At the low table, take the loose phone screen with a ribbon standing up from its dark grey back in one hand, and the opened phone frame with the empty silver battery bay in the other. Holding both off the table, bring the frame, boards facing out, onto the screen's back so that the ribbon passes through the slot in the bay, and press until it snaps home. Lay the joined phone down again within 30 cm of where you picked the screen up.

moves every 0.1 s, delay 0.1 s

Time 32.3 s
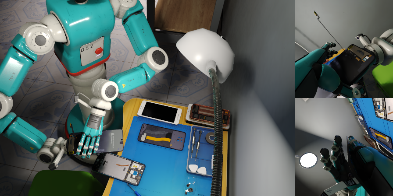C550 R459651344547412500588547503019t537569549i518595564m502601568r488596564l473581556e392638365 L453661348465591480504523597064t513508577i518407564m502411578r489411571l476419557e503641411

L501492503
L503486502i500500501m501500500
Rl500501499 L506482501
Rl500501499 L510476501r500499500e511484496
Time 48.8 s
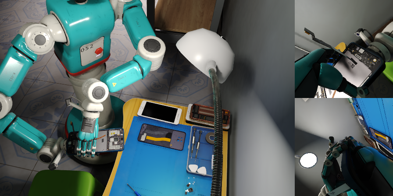C550 R459651344547412500588547504020t536568550i518595564m502601567r488596564l474582555e392638364 L454660345482598495507506600064t517511577i514430580m502434585r491435581l476419557e501624401

hold
Lt495500502i501492496m500490498r499491498
Lt493498502i501494496m500486497r498487496
Rt499500500 Lt491497502i503490495m501486496r499487495
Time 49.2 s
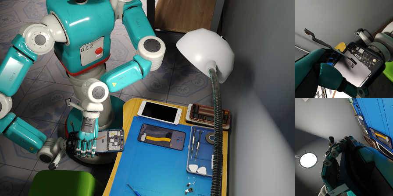C550 R459651344547412500588547503020t537568549i518595564m503602567r488596563l474582555e392638364 L454660345482598495507506600064t514511578i514425577m502426583r490428580l476419557e501624401

Rr500499501 Lt493498501i503488494m501487494r499487494
Lt494500500i502489493m500492497r500490495
Rr500498502 Lt494503499i500491493m500496499
Rl499499501 Lt496506498i500494495
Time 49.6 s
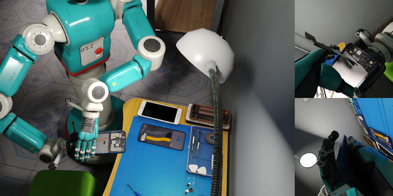C550 R459651344547411500588547503020t536568549i518595564m503602567r488596563l474583554e392638364 L454660345482598495507506600064t508511579i517412570m503414579r489414573l476419557e501624401

Lt499507497m500501501
Rr500498502 Lt501507497
Rl500499501 Lt501507496
Rr501498503l501499501 Lt503505497
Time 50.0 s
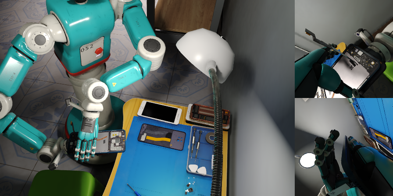C550 R459651344547412500588547503020t536568549i518595564m502601567r488595564l473582555e392638364 L454660345482598495507506600064t507519576i517409567m503414580r489413573l476419557e501624401

Lt505502499i500501501m500500499
Rr501499502 Lt505500500
Rr500499501 Lt504499501
Rr500499500 Li500500501
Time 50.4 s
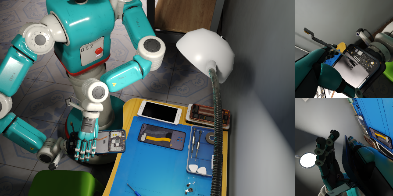C550 R459651344547412500588547503020t536568549i518595564m502601567r489595565l474581556e392638364 L454660345482598495507506600064t512521575i517409568m503415579r489413573l476419557e501624401

Rt501500500r500499501
hold
hold
hold
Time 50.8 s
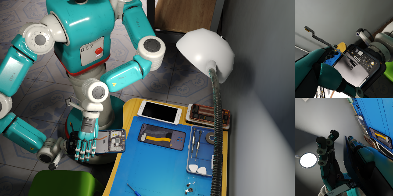C550 R459651344547412500588547503020t538568549i518595564m502601567r489594566l474581556e392638364 L454660345482598495507506600064t513521575i517409569m503414579r489413573l476419557e501624401

Rr499501499
Rr499501498
L500499503
Rr500500498 L499498504
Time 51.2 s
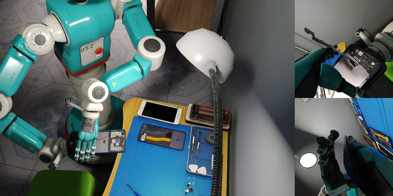C550 R459651344547412500588547503020t537568549i518595564m502601567r488595566l474581556e392638364 L454660345482598495507506600064t513521575i517409569m503414579r489413573l476419557e501624401

Rt499501499 L500495504
Rr500501498 L501492503
Rr500501497 L502490502
Rr500501496 L503488502500499499500
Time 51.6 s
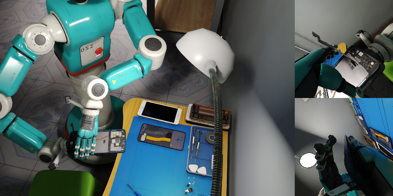C550 R459651344547412500588547503019t537569548i518595564m502601567r488595565l474581556e392638364 L454657346482598495507506600064t513521575i517409569m503414579r489413573l476419557e502623402

Rt500500501r500502496 L508490502500496495500
Rr500502496 L514493502501493492500
Rr500499501 L518495501502491489500
Rt498500501 L519496501502490488500
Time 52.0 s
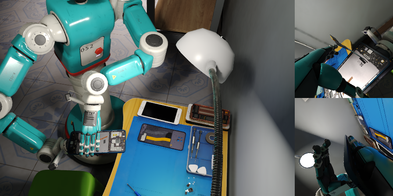C550 R459651344547412500588547503020t537569549i518595564m502602567r488597561l474581556e392638364 L460654346493600496499504600064t513521575i517409569m503414579r489413573l476419557e503619401

Rt499500500r500499503 L514497501501493491500
Rr500499502l499499501
Rt501500500r500500501
Rt500500501 L500499502
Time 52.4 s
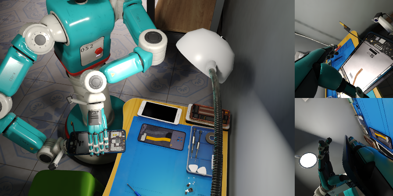C550 R459651344547412500588547503020t536569549i518595564m502602567r488596564l474581556e392638364 L463653346501600496493504600064t513521575i517409569m503414579r489413573l476419557e503617401

Rt501500500
Rr500500499
Rt501500500l501500501 Lt498492504i494520511m500528503r501527507l504521512
Rt501500500 Lt497487504m501553486r503554494l509547505
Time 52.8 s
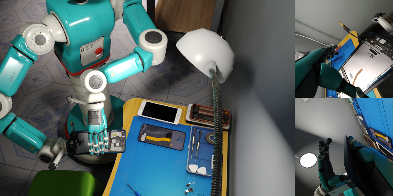C550 R459651344547412500588547503020t537569549i518595564m502601567r488596564l473581556e392638364 L463653346501600496493504600064t513519576i515413572m503421581r490419576l476423561e503617401

Rt501500500r500500499 Lt497489504i495517508m501551470r504555469l510551482
Rl500500499 Lr503532464l506533472
Rt501500500 Lt500498501m501507484l502510478
Rl499500500 Lm500501495l500501492
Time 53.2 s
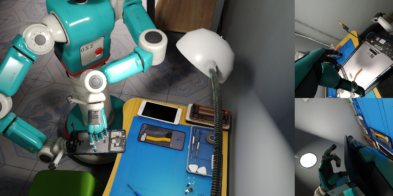C550 R459651344547412500588547503020t538568549i518595564m502601567r488595565l474580557e392638364 L463653346501600496493504600048t510508580i510430580m504471552r493474545l486474542e503617401

Rl500499500 Lm500500497
Lt501501499
Rt499500500r500501498l500501499 Lt499500499
Rt498501500
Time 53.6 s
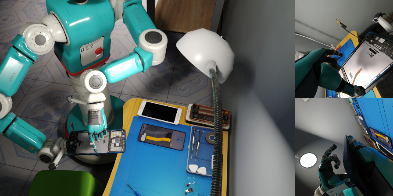C550 R459651344547412500588547503020t538568549i518595564m502601567r488595565l474580557e392638364 L463653346501600496493504600048t511508580i510430580m504471549r493474544l486475540e503617401

Rr500501497
Rr500501497
Rr500501497l500501499
Rr500502496
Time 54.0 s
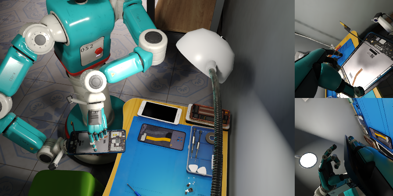C550 R459651344547412500588547503019t537569549i518595564m502601567r488596565l474582556e392638364 L463653346501600496493504600048t510508579i510430580m504471549r493474544l486475540e503617401

Rr500502496
Rr500502495
Rr500502495
Rr500502497 L500501501t501494498i500509495
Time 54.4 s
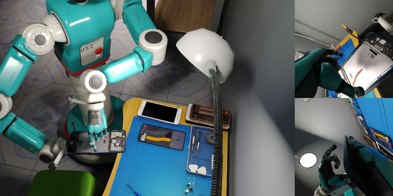C550 R459651344547412500588547503020t536569549i518595564m502602567r489597563l474582555e392638364 L463653346501600496493504600048t510508579i510430580m504471549r493474544l486475540e503617401

Rm501500500r500500499l500499501 L500504501t500488494i500511494
L500506502t501483499i501513501m500500499r500499499l500500499
Rt500499500 L499506502500501501500t500501498i500498499m501500500r500499500
Rr500499501l500499501 L499506502t500501496i500501496
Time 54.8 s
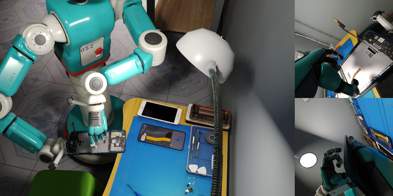C550 R459651344547412500588547503020t536569549i518595564m503602567r489596564l474582555e392638364 L463656346500600496494504600029t510495577i510442578m504471549r493473543l486474539e503619401

Rr499500500 L500506501i499498495
Rt503499500r499500500 L500506501500501500500i499501497
Rt501500500 L500506502t500489499i501511497m499500499r500500499
Rt503499500r499500499 L500505502t502476495i504524491m499500498r500500498l501500499
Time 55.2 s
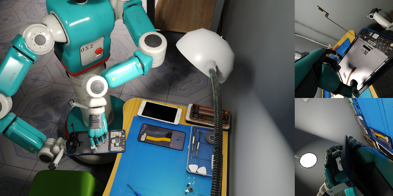C550 R459651344547412500588547503021t537568549i518595564m503602567r488596565l474581556e392638364 L463658346500600497495503600029t510496572i510444573m504471549r493473544l486475539e502620401

Rt499501500r500500499 L500504501t500501500i500498500m499500500r500501500l501500500
Rr500500499 L500503501m500500501
L500502502r500500501l500500501e499507501
Rr500501498 L499501502e498508501
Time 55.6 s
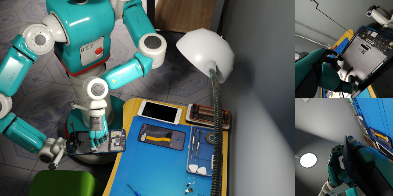C550 R459651344547412500588547503020t537569549i518595564m503602567r488595565l474581556e392638364 L463660346500600497495503600027t510494573i510443573m504471549r494474543l486475539e502622401

Rr500500498 L498501503
Rr500500498 L497501503500501500500t500503499
Rr500501498 L497501504
Rr500500498 Li500498500
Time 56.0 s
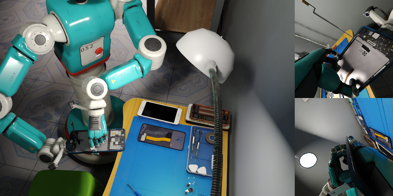C550 R459651344547412500588547503020t537569549i518595564m503602567r488596564l474581556e392638364 L462660347500600497496503600030t510497572i510443572m504471549r494473544l486475539e502623402

Rr500501496
L500500502
Rr500501497
Rm499499501r500500501 Li500499501
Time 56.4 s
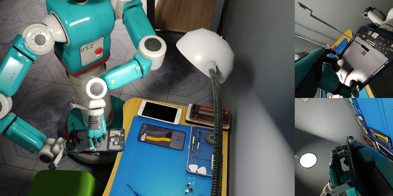C550 R459651344547412500588547503020t537569549i518595564m503602566r488597561l474582555e392638364 L462661347500600497496503600032t510498572i510442572m504471549r494473544l486475539e502623402

Rr500499503l500499502
L499500500t500499500
hold
L499500500
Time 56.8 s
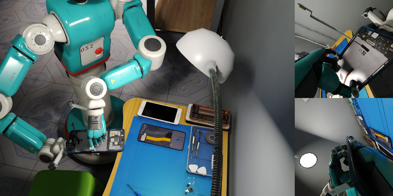C550 R459651344547412500588547503020t537569549i518595563m503602566r488597563l474582556e392638364 L461661347500600497496503600031t510497572i510441573m504471549r494473544l486475539e502623401

Rm499498502r500499502 L500501500
L500503501
Rt500499501 L500504501t501499500
Rr500499501 L500505501
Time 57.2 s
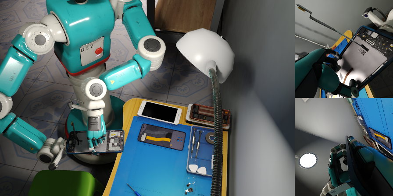C550 R459652344547412500588547503020t536569549i518595563m503602566r488597563l474582556e392638364 L461661346500600497496503600031t510497572i510441573m504471549r494473544l486475539e501624401

Ri499499501r500498502 L500507501i501500501
Rt500499500 L500508502
Rt501499500i499498502l499498502 L500508502
Rt502499500 L500509501i500501502
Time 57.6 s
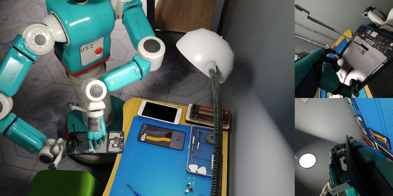C550 R459652344547412500588547503020t534569549i518595563m503602566r489597563l474583555e393638364 L461662346500600496496504600031t510497572i510440572m504471549r494473544l486475539e501624402

Rt504498501r499497503l499497503 L500509501
Rt505498501r499497503l499497503 Li500502502
Rt501500501m498497504r499497503l498497502 L501508502
Rt503499501r499496503l498497503 Li500502503
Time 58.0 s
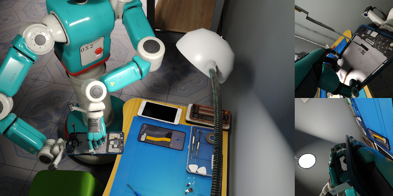C550 R459653344548412501588548503021t537569549i518595563m504603565r489597562l474583555e393638364 L461663346500600496496504600031t510497572i510441572m504471549r494473544l486475539e501625402

Rt501499501i499497503m498496505r498496503l498497501
Rt500499501i499497503l498497502 Li500502503
Rr499497502l498498501 L500506502t500499501
Rt500499502i499497504m499496505r499495504l499498501 L500503502t500498501i500502503
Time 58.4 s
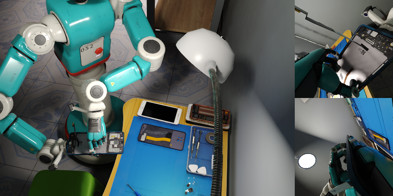C550 R459653344547412501588547503021t536569548i518596562m503603565r488597561l473583553e393638364 L461663346500600496496504600031t511497572i510441572m504471549r494473544l486475539e501625402

Rt499499502i499496505l499497502 L500501502
Rm499495505 L500500502
Rt501499501m499495505r500496505l499497503 L501498502i500504502
Rt501499501l500498503 L501497502t500491500i502510499m500500499r500500499l500500499
